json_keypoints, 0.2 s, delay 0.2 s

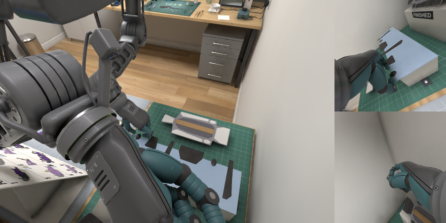R 485 -388 1251, 72 36 -59, 51 -85 11, 0, tips 33 78 94, 29 110 121, 5 40 64, -10 38 59. L 224 -159 937, 4 1 -100, -100 0 -4, 15, tips 17 -26 107, 17 -68 107, 6 -43 74, -10 -40 66. Base. Camera 468 -461 1470, -27 62 -74, 92 38 -2
{"right": {"points": [398.8, -431.3, 1322.7, 480.0, -379.6, 1250.3, 490.3, -396.6, 1252.4], "thumb": [33.0, 78.0, 94.2], "index": [28.9, 110.0, 121.2], "middle": [5.4, 40.2, 64.1], "ring": [-10.3, 38.1, 59.0]}, "left": {"points": [219.2, -160.2, 1057.2, 206.6, -159.2, 936.5, 242.0, -159.4, 938.0], "thumb": [16.8, -25.6, 106.8], "index": [17.2, -68.4, 107.4], "middle": [6.0, -43.5, 74.4], "ring": [-9.7, -40.0, 66.4]}, "base": [0.0, 0.0, 0.000]}

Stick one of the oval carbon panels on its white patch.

{"right": {"points": [398.8, -431.4, 1322.6, 479.9, -379.7, 1250.1, 490.2, -396.7, 1252.3], "thumb": [33.0, 77.9, 94.2], "index": [28.4, 110.4, 121.6], "middle": [5.4, 40.3, 64.0], "ring": [-10.2, 37.5, 59.8]}, "left": {"points": [219.1, -161.8, 1051.8, 206.7, -161.2, 931.2, 240.9, -161.3, 932.6], "thumb": [17.0, -28.2, 106.5], "index": [17.2, -66.0, 107.4], "middle": [6.0, -43.5, 74.5], "ring": [-9.7, -40.7, 66.2]}, "base": [-0.1, 0.0, 0.000]}
